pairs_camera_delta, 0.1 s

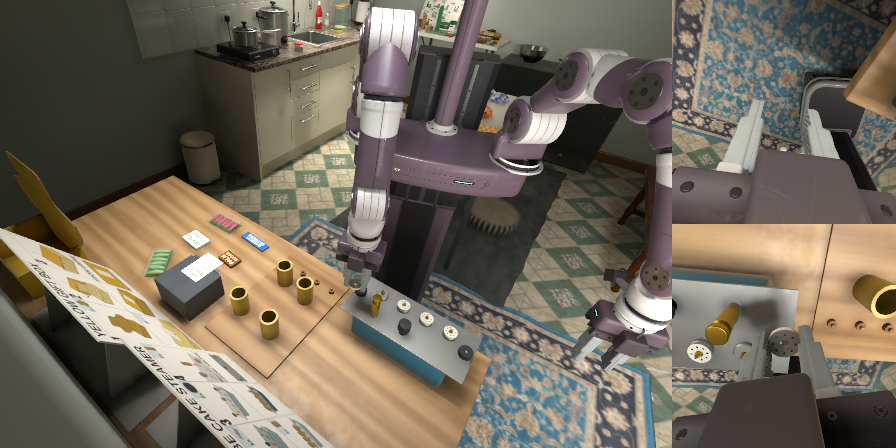R 46 131 780, -7 77 63, -94 -27 22, 28. L 487 249 646, -6 77 64, -93 -28 25, 38. Base. Camera 746, 6 -77 -64

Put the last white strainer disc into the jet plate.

R: position x=+51 y=-18 z=+0 rotation rx=+0.4 ry=-2.2 rz=-2.7 grip=-9 | L: position x=+0 y=+0 z=+0 rotation rx=-0.1 ry=+0.0 rz=+0.0 | base forward=+0 left=+0 turn_left=+0.0
